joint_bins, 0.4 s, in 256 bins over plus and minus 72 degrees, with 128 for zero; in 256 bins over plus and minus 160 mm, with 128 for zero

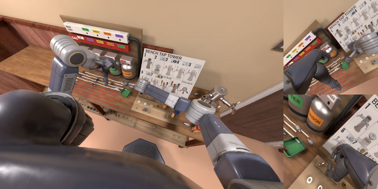R joints -16 57 -77 60 20 -69 72, 508 166 884, 0 -1 -100, 98 17 0, 9, tips 18 30 106, 18 64 108, 6 43 74, -10 40 66, -22 39 59. L joints 74 58 -50 130 60 -108 27, 382 297 1130, 0 0 -100, -100 0 0, 96, tips 15 12 123, 21 -106 124, 4 -106 125, -13 -107 122, -28 -104 102. Torso joints 660. Base. Camera 99 27 1507, 50 18 -85, 33 -94 0

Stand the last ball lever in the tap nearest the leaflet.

126 128 128 126 128 129 128 26 128 128 128 128 128 128 128 128 128 128 128 128 128 128 128 128 128 128 128 128 128 128 255 128 128 128 128 128 128 128 128 128 128 128 128 128 128 128 128 128 128 128
